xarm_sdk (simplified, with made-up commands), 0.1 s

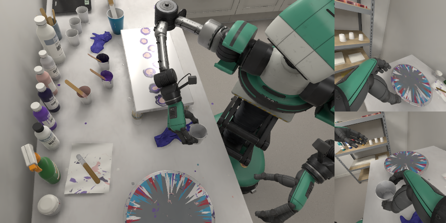R 413 -167 160, -23 67 -71, 96 29 -3, 46, tips 15 13 124, 24 76 125, 7 73 125, -10 42 58, -22 41 52. L 528 80 260, 32 -70 -64, -91 -42 0, 84, tips 15 3 124, 21 -96 126, 4 -96 126, -12 -97 122, -28 -97 106. Camera 803 -99 901, -47 -23 -85, -54 84 7
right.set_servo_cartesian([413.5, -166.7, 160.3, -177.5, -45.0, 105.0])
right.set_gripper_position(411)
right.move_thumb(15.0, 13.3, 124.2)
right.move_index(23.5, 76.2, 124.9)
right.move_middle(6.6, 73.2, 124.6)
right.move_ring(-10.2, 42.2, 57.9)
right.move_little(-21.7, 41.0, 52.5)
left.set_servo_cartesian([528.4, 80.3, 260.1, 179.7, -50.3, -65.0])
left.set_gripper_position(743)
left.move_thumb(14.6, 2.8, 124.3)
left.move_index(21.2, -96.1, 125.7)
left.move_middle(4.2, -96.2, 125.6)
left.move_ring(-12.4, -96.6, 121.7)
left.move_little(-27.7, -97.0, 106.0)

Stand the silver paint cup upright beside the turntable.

right.set_servo_cartesian([409.3, -119.9, 126.0, -178.6, -45.7, 109.3])
right.set_gripper_position(283)
right.move_thumb(15.2, 20.0, 123.8)
right.move_index(23.0, 73.1, 124.5)
right.move_middle(6.7, 70.4, 123.9)
right.move_ring(-10.5, 41.6, 57.8)
right.move_little(-21.3, 41.0, 52.3)
left.set_servo_cartesian([528.6, 80.3, 260.0, 179.7, -50.3, -65.1])
left.set_gripper_position(742)
left.move_thumb(14.6, 2.7, 124.3)
left.move_middle(4.2, -96.4, 125.6)
left.move_ring(-12.3, -96.7, 121.7)
left.move_little(-27.6, -97.0, 106.0)
